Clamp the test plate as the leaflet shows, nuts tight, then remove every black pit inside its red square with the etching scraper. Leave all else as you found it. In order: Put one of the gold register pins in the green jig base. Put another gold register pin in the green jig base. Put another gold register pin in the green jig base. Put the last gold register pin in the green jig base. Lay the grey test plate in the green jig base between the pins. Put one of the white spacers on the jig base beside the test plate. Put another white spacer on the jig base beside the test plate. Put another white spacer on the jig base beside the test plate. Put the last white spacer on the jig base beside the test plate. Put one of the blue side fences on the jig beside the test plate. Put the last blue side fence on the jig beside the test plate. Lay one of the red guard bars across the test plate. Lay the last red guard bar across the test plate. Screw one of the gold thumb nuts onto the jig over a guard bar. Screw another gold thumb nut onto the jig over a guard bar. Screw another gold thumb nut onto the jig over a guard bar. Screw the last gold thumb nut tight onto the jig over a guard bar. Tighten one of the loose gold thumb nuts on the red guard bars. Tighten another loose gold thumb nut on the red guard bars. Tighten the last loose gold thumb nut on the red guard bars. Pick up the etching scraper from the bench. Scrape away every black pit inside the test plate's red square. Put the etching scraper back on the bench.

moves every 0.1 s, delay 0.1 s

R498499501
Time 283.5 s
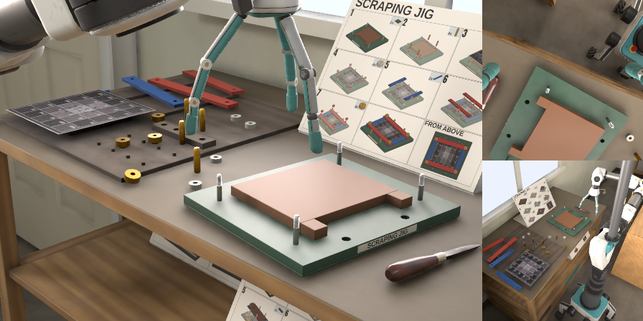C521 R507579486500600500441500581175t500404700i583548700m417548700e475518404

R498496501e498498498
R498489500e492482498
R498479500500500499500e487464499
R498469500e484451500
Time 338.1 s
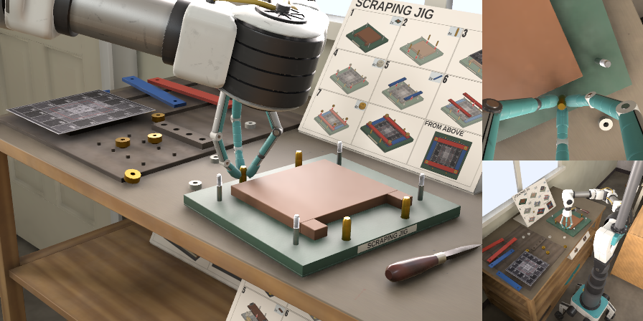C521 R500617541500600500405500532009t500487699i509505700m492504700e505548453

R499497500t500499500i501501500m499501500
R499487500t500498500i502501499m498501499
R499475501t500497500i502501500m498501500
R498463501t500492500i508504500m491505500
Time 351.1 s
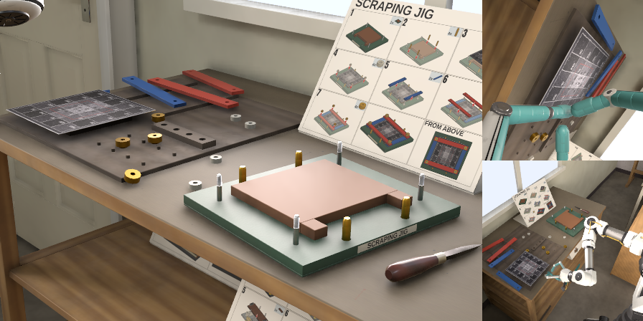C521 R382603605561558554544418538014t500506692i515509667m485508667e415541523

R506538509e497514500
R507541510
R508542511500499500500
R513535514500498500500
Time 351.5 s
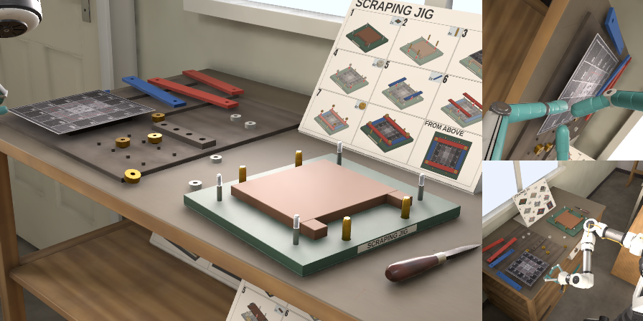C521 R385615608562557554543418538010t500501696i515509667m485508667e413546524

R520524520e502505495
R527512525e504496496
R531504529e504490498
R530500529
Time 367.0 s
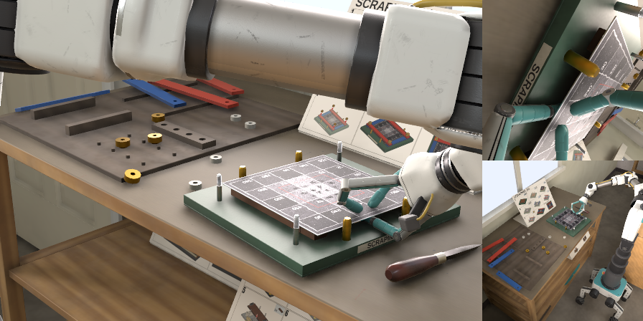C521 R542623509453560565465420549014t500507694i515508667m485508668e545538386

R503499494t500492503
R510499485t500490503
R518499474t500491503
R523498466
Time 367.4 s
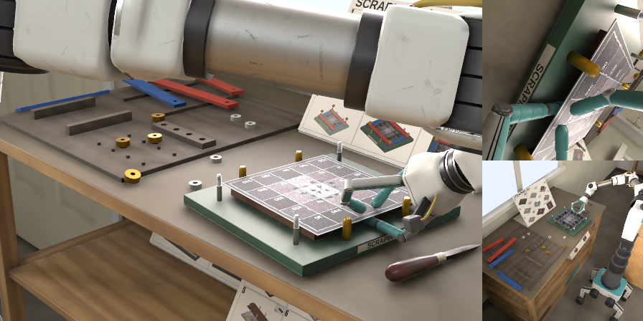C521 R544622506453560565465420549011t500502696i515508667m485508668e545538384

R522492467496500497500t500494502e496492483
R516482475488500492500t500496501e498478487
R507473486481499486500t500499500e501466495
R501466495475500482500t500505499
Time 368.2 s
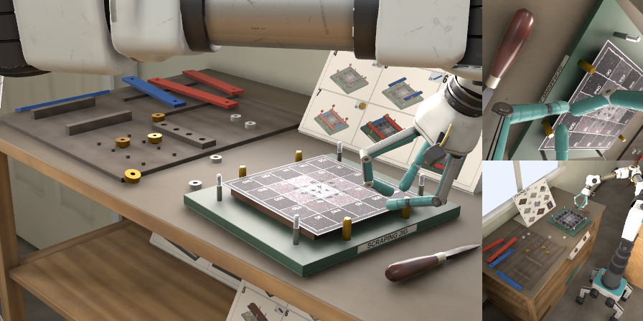C521 R552609495475591533446458573011t500503696i515508667m485508668e545521385

R498468503472501479500e506465548
R498470502474501480500e503464549
R498475502479500484500
R498485501487500490500
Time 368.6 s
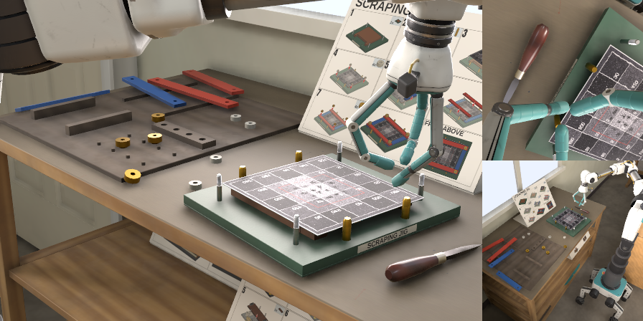C521 R553601494496600506441493581011t500503696i515508667m485508668e547509400

hold
hold
hold
hold
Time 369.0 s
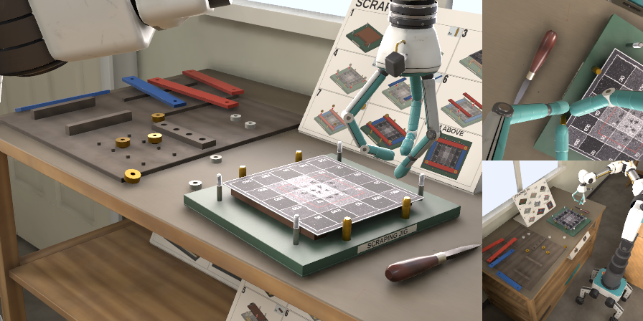C521 R553599493500600500441500581011t500503696i515508667m485508668e547507403

hold
hold
hold
R498500500
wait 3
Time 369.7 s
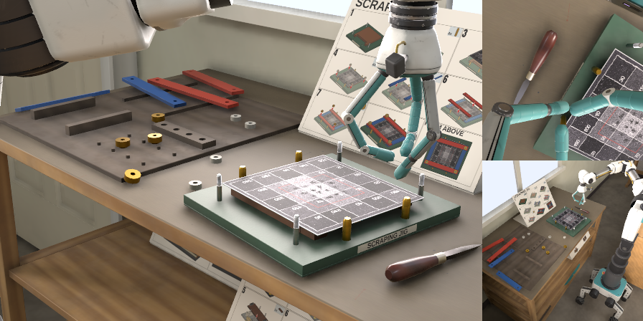C521 R553599493500600500441500581011t500503696i515508667m485508668e547508403

hold
Rt500496502i502501504m498501504
Rt500472509i516509519m484509519
Rt500441510i541524531m459524531
Rt500425504i551531526m449531526
Rt500433494i543526511m458526511
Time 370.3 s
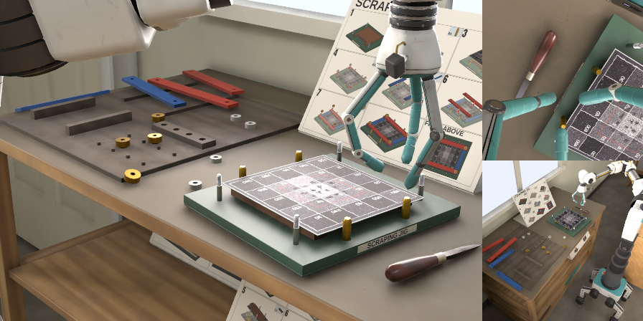C521 R553599493500600500441500581087t500456707i546526696m454526696e547508403

Ri528516500m473516500
hold
hold
Ri501501500
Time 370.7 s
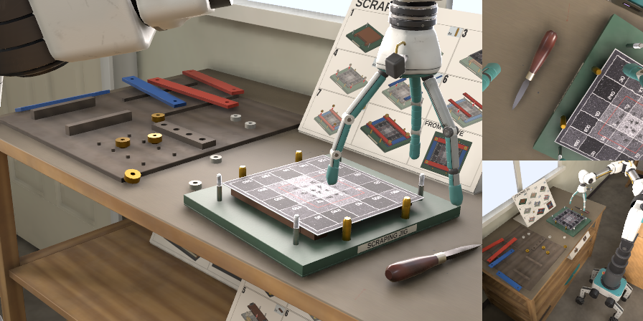C521 R553599493500600500441500581175t500404700i583547700m418547700e547508403

B501503501
B502511505
B504522511
B505535518
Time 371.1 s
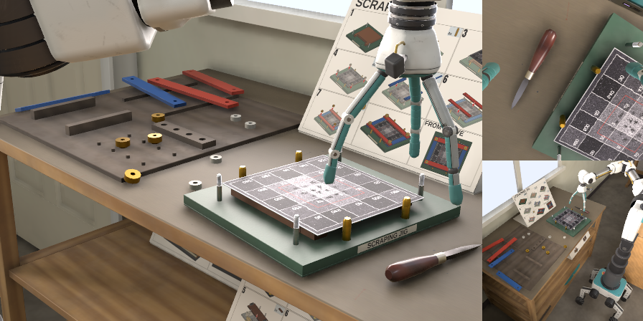C521 R552600496500600501441499580175t500404700i584548700m417548700e545507409

B507546523
R494497505 B509555527
B510561531
B510566534
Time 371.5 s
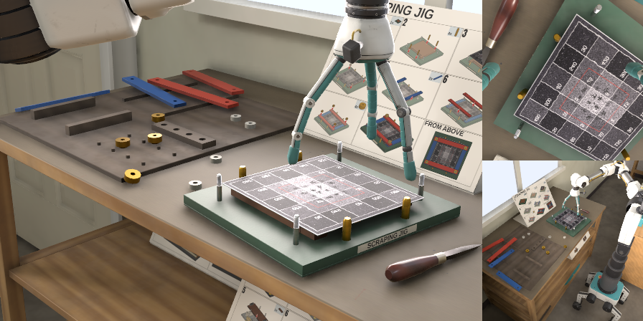C521 R536599522500600500435500576175t500404700i584548700m417548700e535507438

B510568536
B510569536
B510567535
B510563532
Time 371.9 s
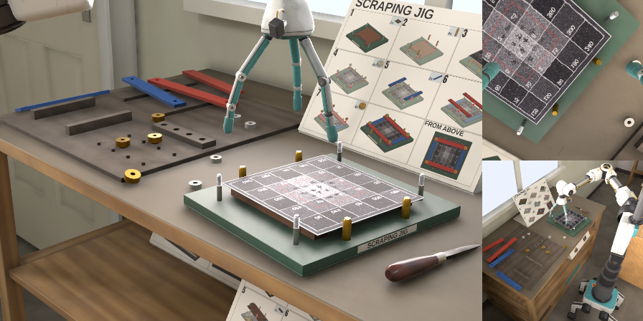C521 R511599558500600500428500569175t500404700i584548700m417548700e519507473

B509556529
B508548525
B506538520
B504527514
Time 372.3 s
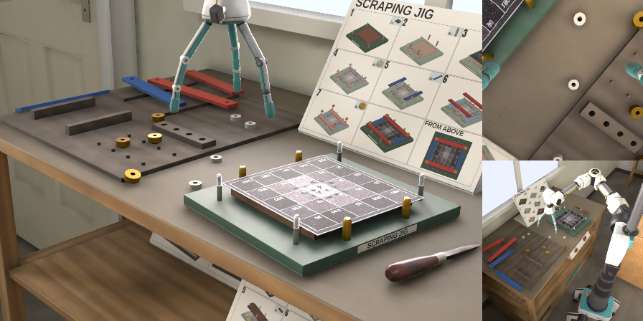C521 R489599584500600500423500563175t500404700i584548700m417548700e505508496

B502515508
hold
hold
hold
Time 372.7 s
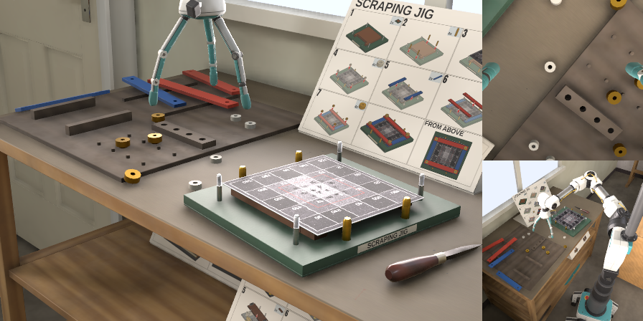C521 R483599590500600500421500562175t500404700i584548700m417548700e502508500

hold
hold
hold
hold
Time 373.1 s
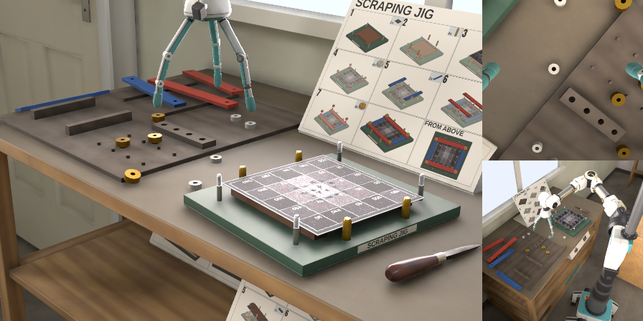C521 R484599589500600500421499562175t500404700i584548700m417548700e502508501

hold
hold
hold
R498500487t500503500i498499500m502499500
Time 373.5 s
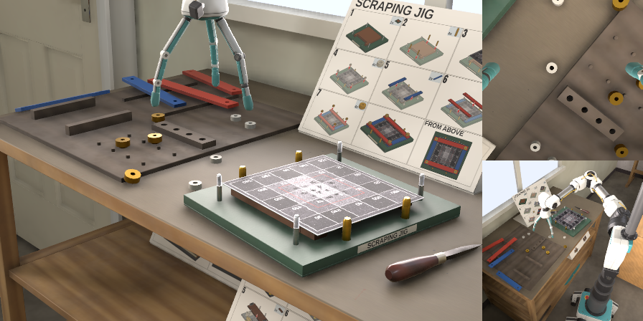C521 R483599589500600500421500562175t500404700i584548700m417548700e502507501

R497501474t500508500i493496500m507496500
R496502457t500511500i490494500m510494500
R495503446t500511500i491495500m510495500
R494504439t500511500i491495500m510495500e506511441
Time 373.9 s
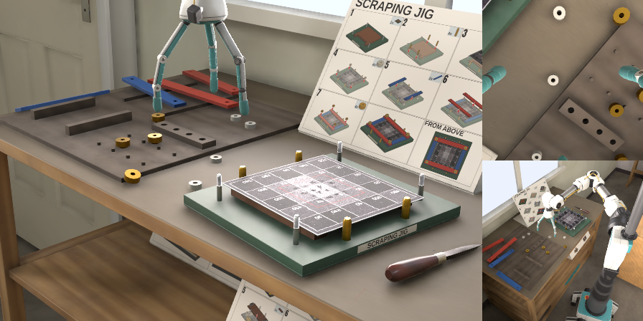C521 R483600579500600501421500562155t500416700i573542700m428542700e504509491

R494506436t500511500i491495500m510495500e503512438
R493510437t500511500i491495500m509494500
R493515440t500511500i491495500m509494500
R494523450t500511500i491495500m509494500
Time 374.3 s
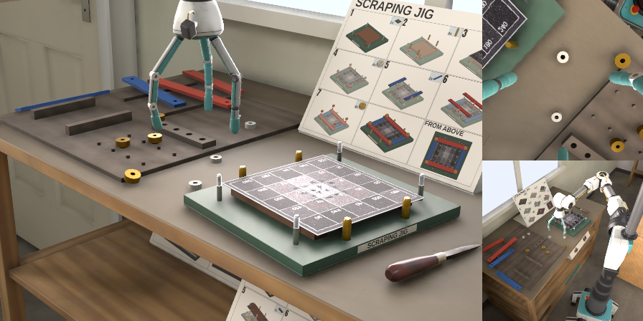C521 R481603558500600501421499562127t500431700i561535700m440535700e505514471

R495529462t500511500i491495500m510495500
R497530477499500500500t500511500i491495500m510495500
R498527489t500511500i490494500m510494500
R498517496t500511500i490494500m510494500
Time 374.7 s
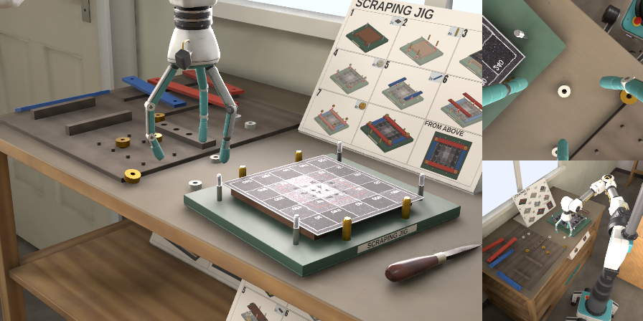C521 R480613548500600500421500562098t500446700i550529700m453528700e504520462

Rt500511500i490494500m510494500
R498502500t500512500i490494500m510494500
Rt500512500i490494500m510494500
Rt500513500i489494500m511494500
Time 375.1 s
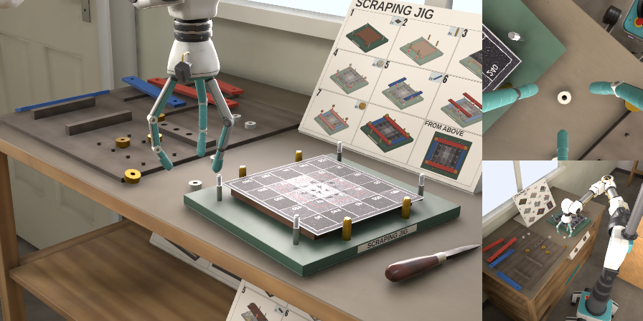C521 R480615548500600500421500562068t500461700i537521700m465520700e504520463

Rt500513500i489494500m511494500
Rt500506500i489494500m505497500
Rt500504500i495497500m505497500
R499498500m501499499
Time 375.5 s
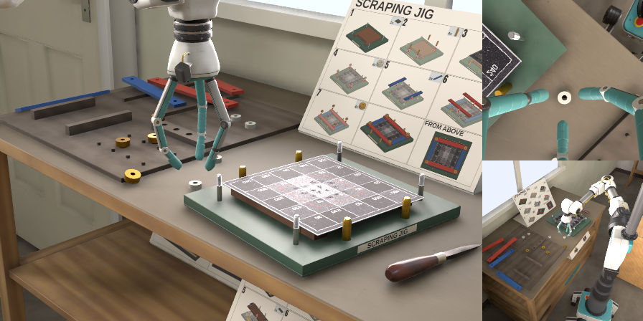C521 R480615548500600500421500562043t500473700i524514700m475515700e504520463

R500498500t500508498i494496498m508495498
Rt500501500i498499500m502499500
Rt500499500
hold
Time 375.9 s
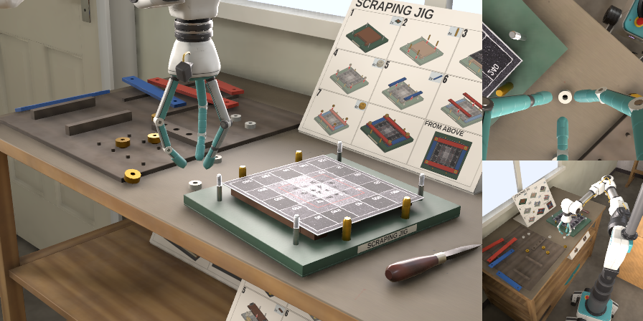C521 R481615548500600500421500562036t500476700i522513700m479512699e504520463

hold
hold
R497506502
R495514504
R495522505e503502511
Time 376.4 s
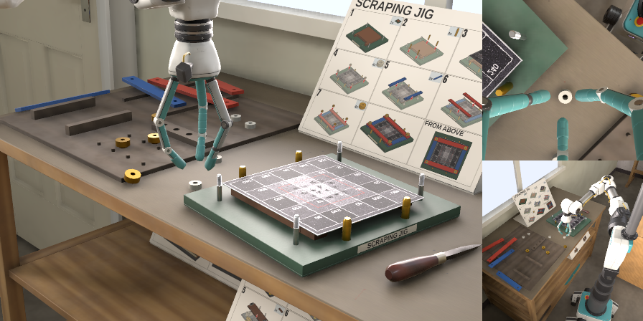C521 R480617549500600500421500562037t500475700i522513700m478512700e504521464

R496524504
R497522502
R498517500
R498510499
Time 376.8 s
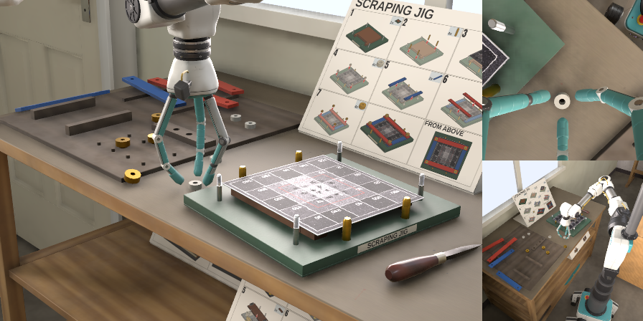C521 R480624550500600500421500562037t500475700i522513700m478513700e505522467

hold
hold
hold
R499499500t500505500i495497500m504497500
hold
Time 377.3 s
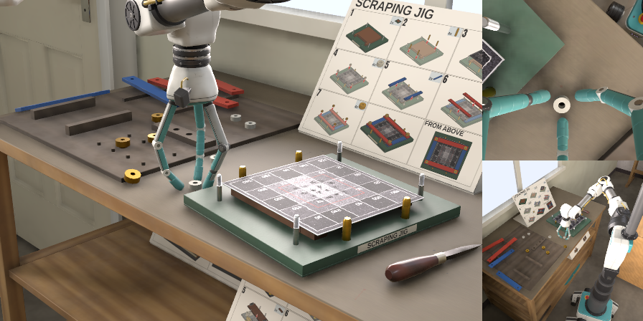C521 R480625550500600500421500562037t500475700i522513700m479512700e505522467

Rt500505500m504497500
Rt500505500i495497500m505498500
Rt500505500i495497500m505498500
Rt500505500m505498500
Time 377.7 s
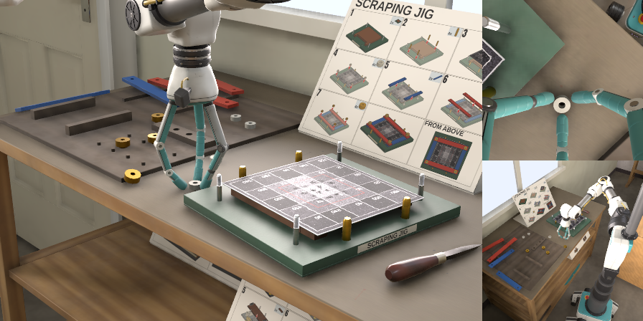C521 R480625550500600500421500562022t500483699i516509700m485509700e505522467

Rt500505500i495497500m504497500
R499496500t500502499i497498499m503498499
R499484500t500506498i491495497m508495497
R501469501500502500500t500510496i486492494m513492494
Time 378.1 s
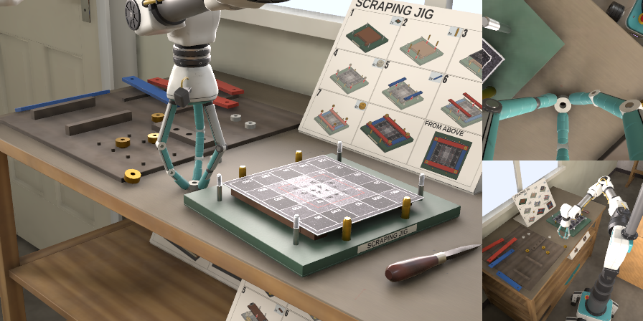C521 R480625550500600500421500562018t500485700i513508700m487508700e505522467

R509453502500508500500t500511496i486492494m514492494
R520446504500515500500
R538450508500520500500
R552460512499522500500i487491495e498487497
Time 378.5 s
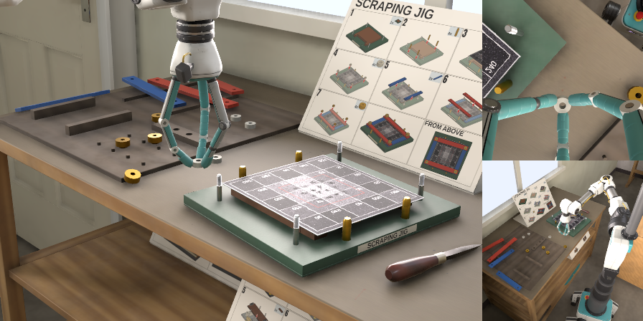C521 R484611551500600501428500569016t500486699i512508699m488508699e504518463

R564474514499523500500
R569484516499523500500
R571491516500523499500
R571495516500523499500
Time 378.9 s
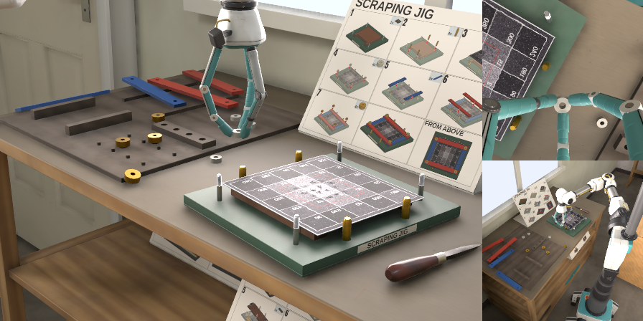C521 R504603555499600500447500585016t500486699i512508699m488508699e504516465

R572498516500523499500
R571499516500523499500e503496530
R567501515500522499500e502496531
R559503513500520499500e501497531
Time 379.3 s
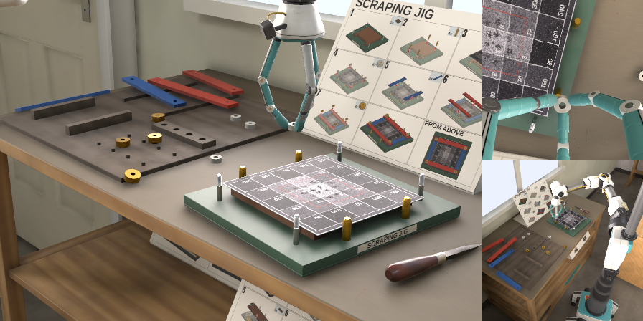C521 R527603561499600499471500596016t500486699i512508699m488508699e505514474

R542510509500515498500
R525515505501510498500i488491495m512491495
R511513502
R503507500
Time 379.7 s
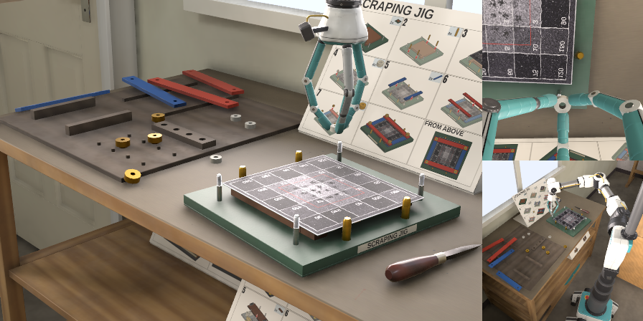C521 R541607564499600499487500599016t500486699i512507699m488507699e505515481

hold
hold
hold
hold
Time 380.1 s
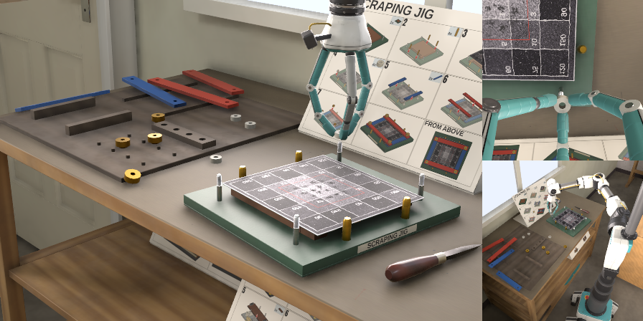C521 R542608564500600500488500599016t500485699i512507699m488507699e505515481

hold
hold
R498498499
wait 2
R497499498
R497500498
R497501497
R497502497i488490495
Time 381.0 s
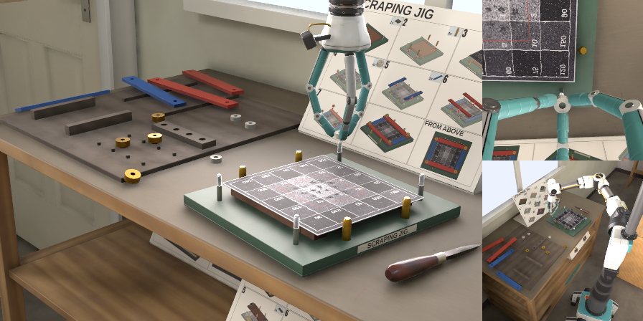C521 R542608563500600500488500599016t500485699i512507699m488507699e505516480

R498502497
R498502498
R498502499
R498503500
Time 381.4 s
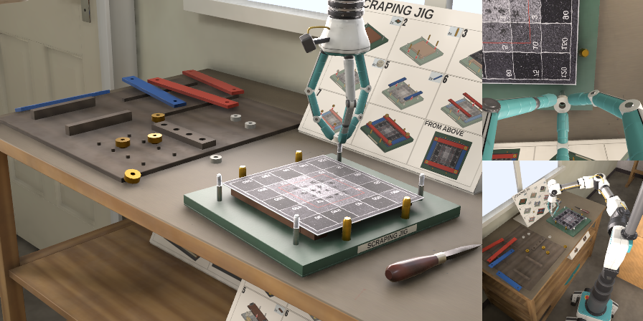C521 R542609563500600500488500599016t500485699i512507699m488507699e505516479

hold
hold
hold
R499498500
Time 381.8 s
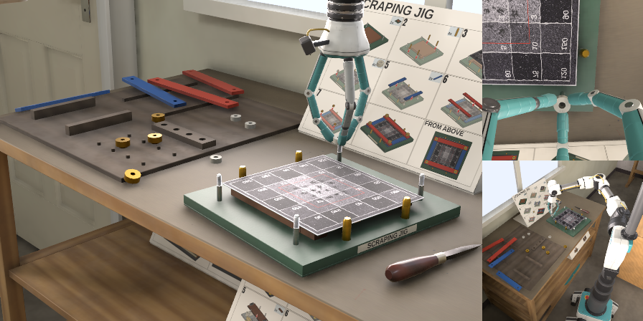C521 R541610563500600500488500599016t500485699i513506699m488507699e505516479

R499496500
hold
R500496501
R499498501
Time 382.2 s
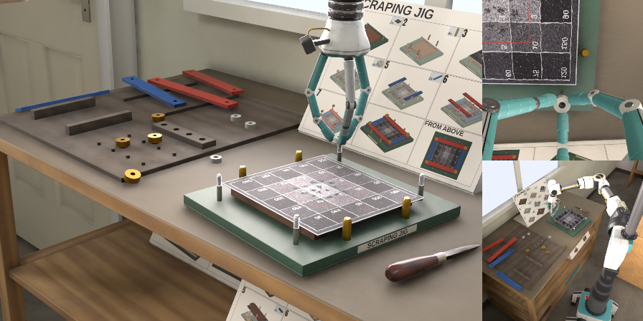C521 R542609563500600500488500599016t500485699i513506699m488507699e505516480

R499500500m511491496
R498502500
R499503499
hold
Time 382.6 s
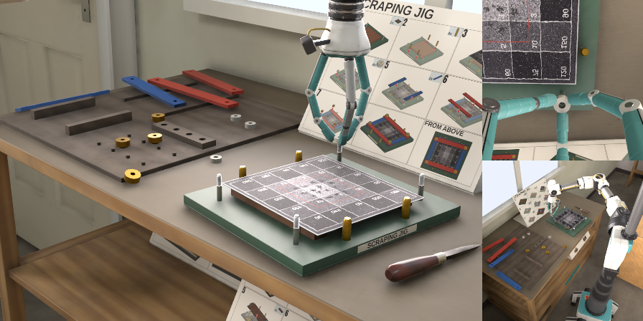C521 R542610563500600500488500599016t500485699i513506699m488507699e505516480

hold
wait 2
R498503500
R498508500
R498513500
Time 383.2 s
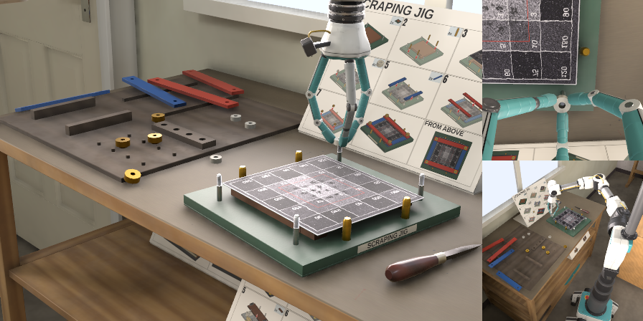C521 R542611563500600500488500599016t500485699i513506699m488507699e505517480

R498515499
R499514499
R499512499
R499508500
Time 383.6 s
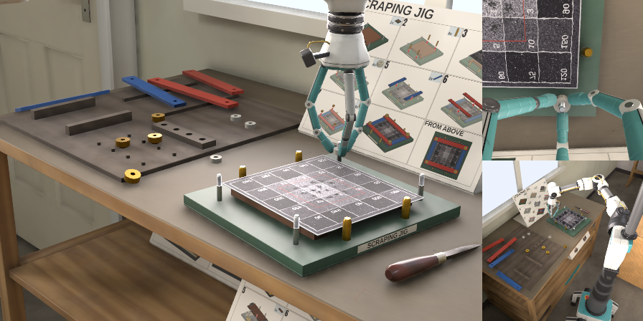C521 R542616563500600500488500599016t500485699i513506699m488507699e506519481

hold
hold
hold
R498499499500501500500t500508498i490493496m508493497
Rt500503499i497498499m503498499
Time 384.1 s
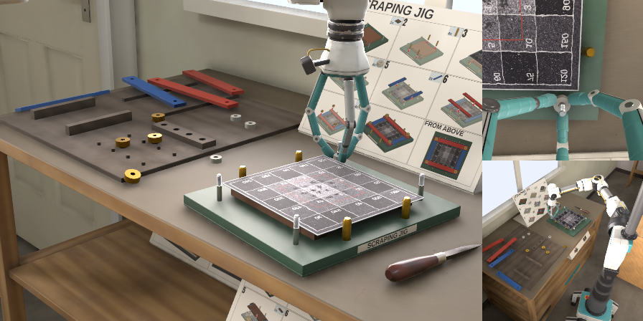C521 R542618563500600500488500599016t500485699i513506699m488507699e506519481

Rt500499500i501500500m499500500
R498496500t500499500i501501500m499501500
R498485500t500498500i502501500m499501500e499494502
R497471501500499500500t500498500i502501500m498501500e499489499
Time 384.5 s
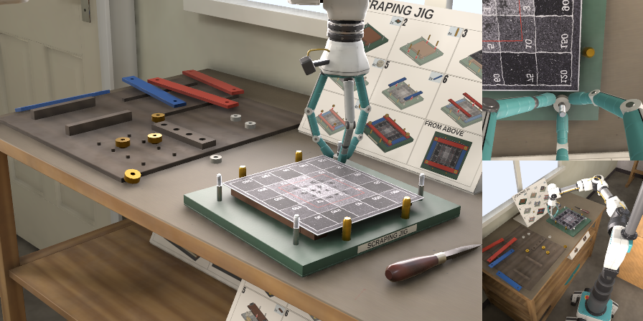C521 R542618563500600500489500599020t500483699i514508700m486508700e506519481

R487459503500497500500t500495500i505503500m495503500e499485497
R474455507500494500500t500493500i507504500m493504500
R457464512499491500500m494504500
R445477517499490500500i503502500
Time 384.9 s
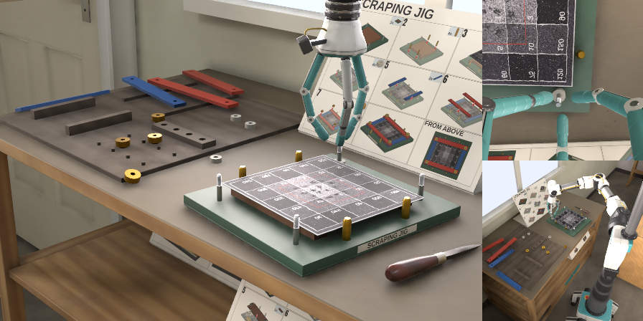C521 R538606564500600500485500599033t500476699i520511700m480511700e505514479

R436489520499489500500
R433495521500489500500e499493510
R432498521500489501500
R432500520500490501500
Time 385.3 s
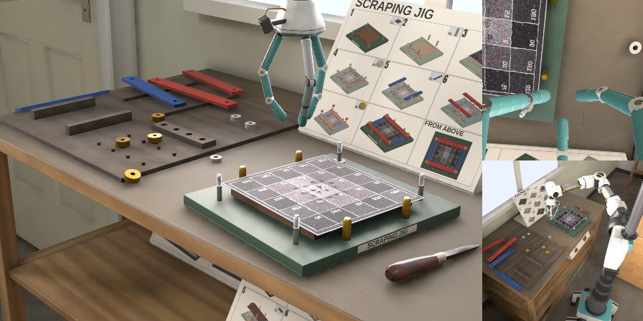C521 R518602571501600500473500596037t500475699i522512700m478513700e505512482

R432504520500490501500
R435510519500490501500
R443518516500490501500e499504523
R455526513500491501500e499506521
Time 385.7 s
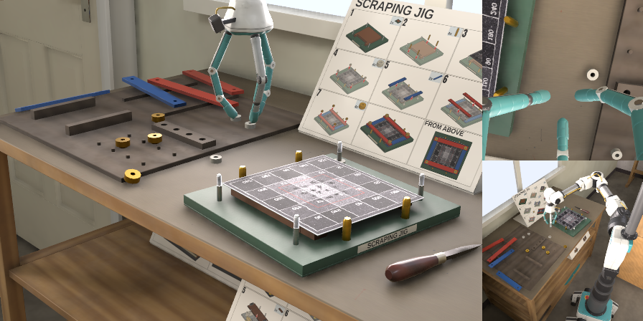C521 R497604577500600500462500593037t500475699i522512700m478513700e504512489

R471529508500493500500e499508518
R484527504e500511511
R493517501e501509502
R497508499501499501500e501506499
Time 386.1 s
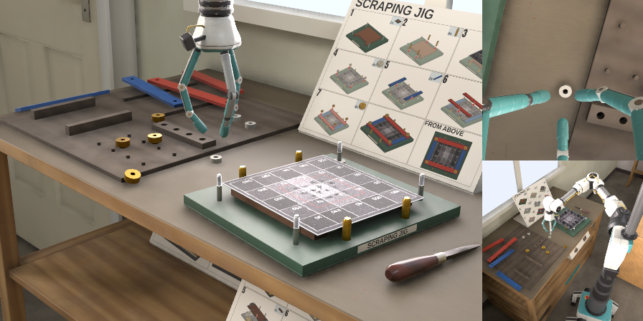C521 R488613580500600499456501590037t500475699i522512700m478513700e504514494

R498502499e500501499
Re500500499
R499500500500500500500
R499498500
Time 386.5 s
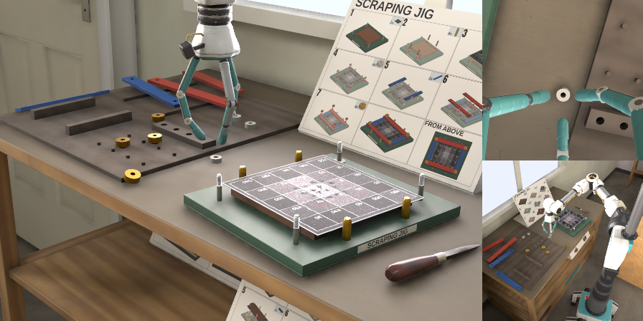C521 R487615580499600500455500589037t500475699i522512700m478513700e504514494

hold
R498500499
R498507500
R498515501500500499500
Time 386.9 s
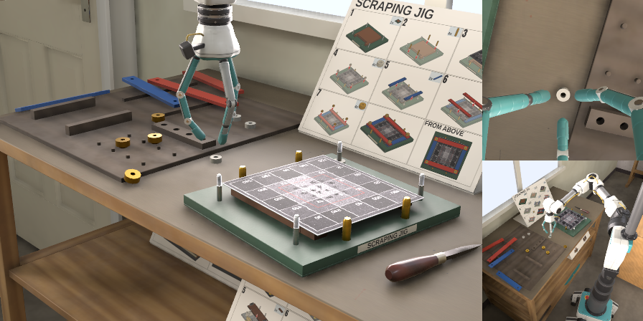C521 R488615580500600500455500589037t500475699i522512700m478513700e504514494

R498521501
R498523501
R499521500
R499517500
